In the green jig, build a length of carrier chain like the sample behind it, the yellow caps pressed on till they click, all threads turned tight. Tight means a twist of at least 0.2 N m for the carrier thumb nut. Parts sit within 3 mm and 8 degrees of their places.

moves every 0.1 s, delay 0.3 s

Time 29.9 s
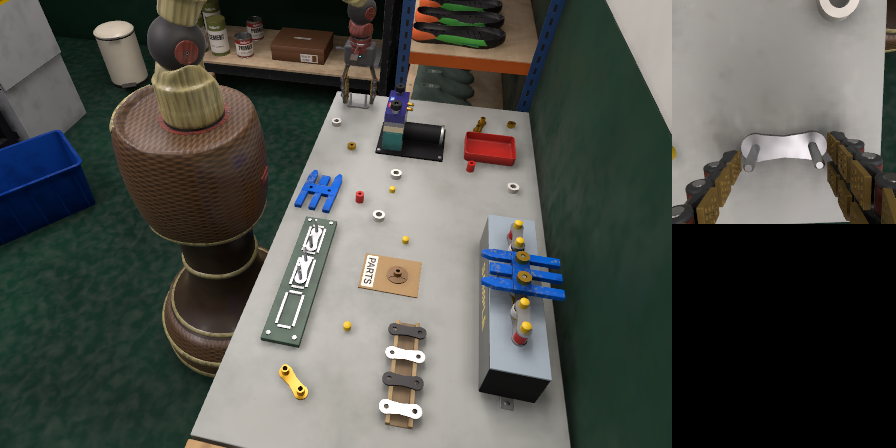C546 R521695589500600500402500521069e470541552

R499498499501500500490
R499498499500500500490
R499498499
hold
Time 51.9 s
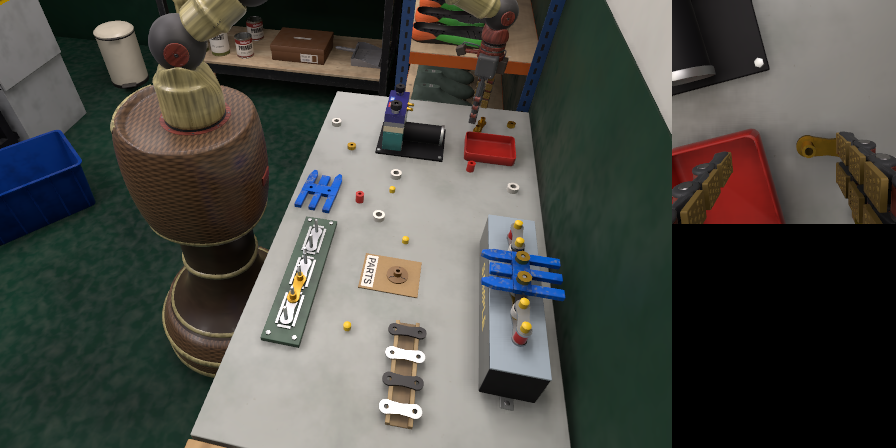C546 R608682548499600499541501591086e510571529

R503501504
hold
hold
hold
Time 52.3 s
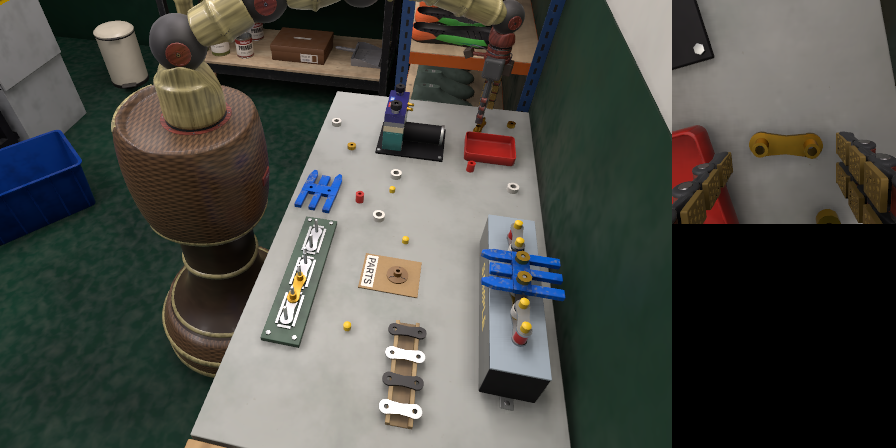C546 R615688557499600500543501590086e516587534

hold
hold
R498498498
R497498497
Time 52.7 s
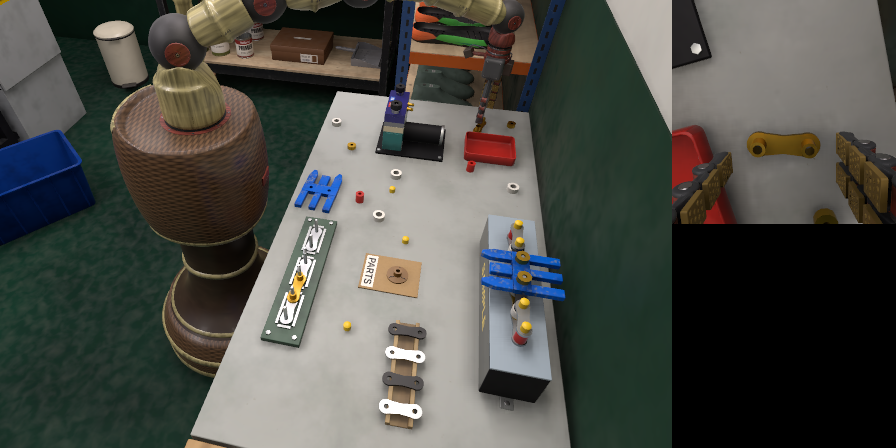C546 R615688557500600500543500591086e516588534

hold
hold
hold
R498503500500503500500
R499508500500506500500
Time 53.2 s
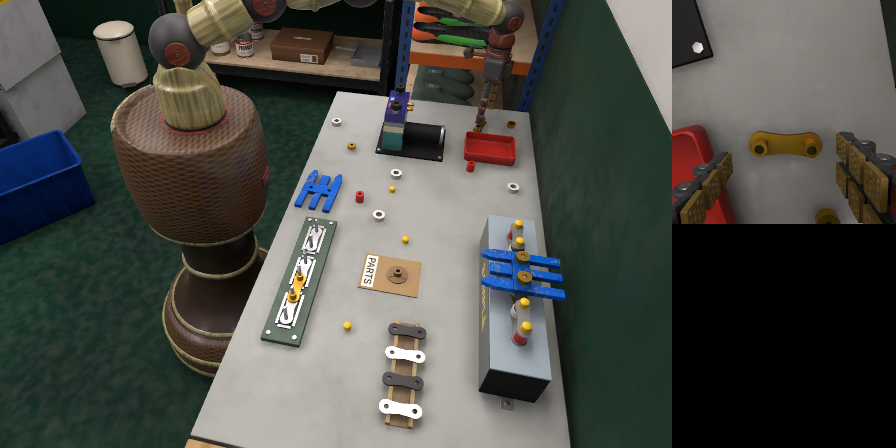C546 R615688556500600500542500591086e516588534

R499513500500505500500
R499514500
R497513499500501499500
R497508499
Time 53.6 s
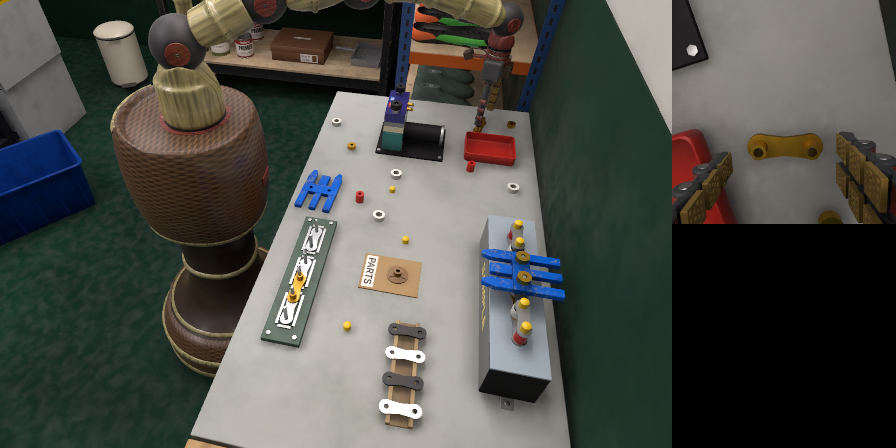C546 R615690556499600500546500589086e516590534

R498501499
hold
hold
R498498499500500500460
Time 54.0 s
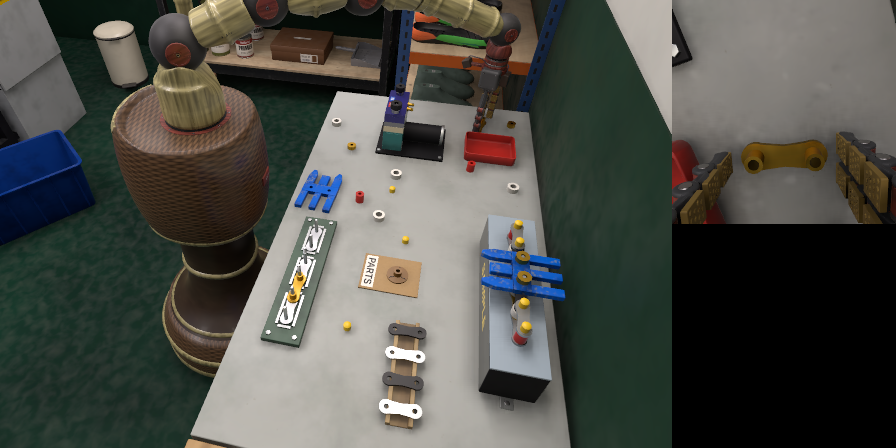C546 R615696557500600500549500587086e516592535

R498498499500500500460
R498498499500500500460
hold
hold
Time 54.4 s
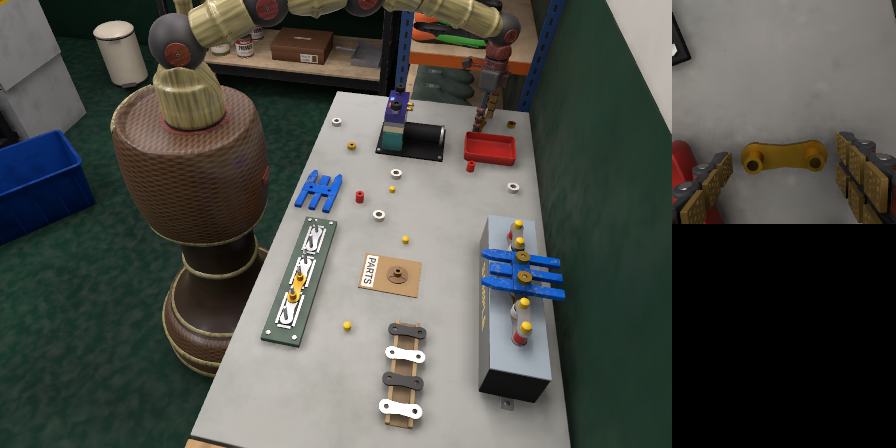C546 R615696557500600500549500587086e517593535

R497498499500500500460
R497498499500500500460
R498498499500500500460
R498498499500500500490
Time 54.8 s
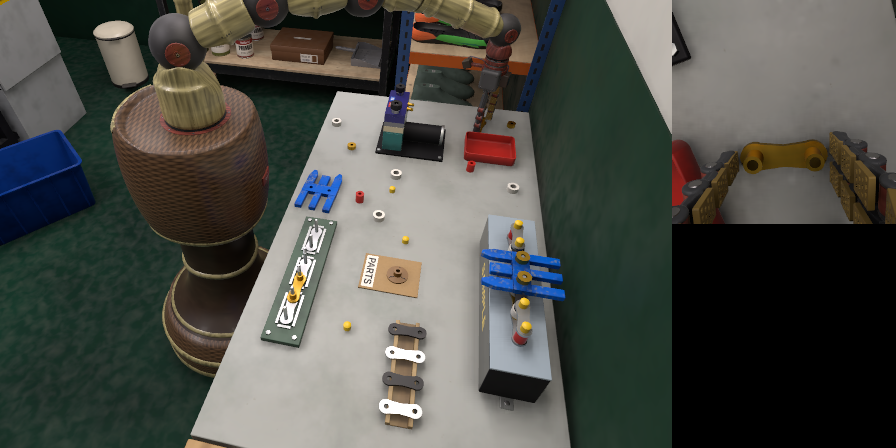C546 R615696557500600500549500587072e517593535

R498498499500500500490
R498498499500500500490
hold
hold
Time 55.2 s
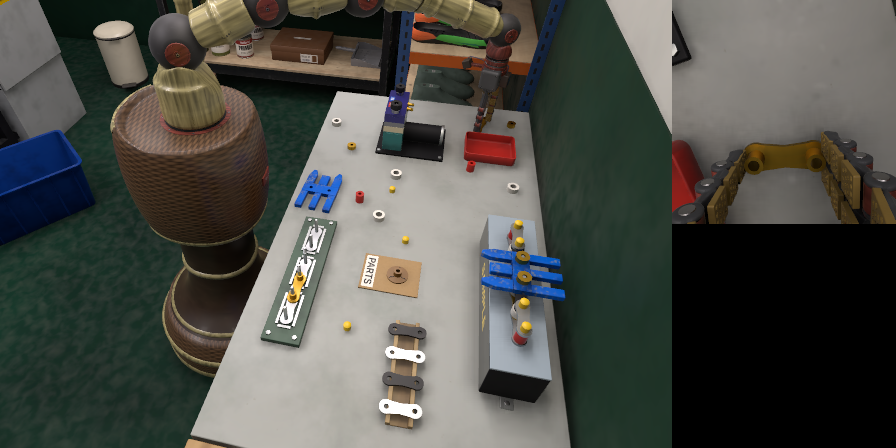C546 R615696557500600499549501587063e517593535

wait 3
R497489499
R496478498
R492464493501499499500
R484457484
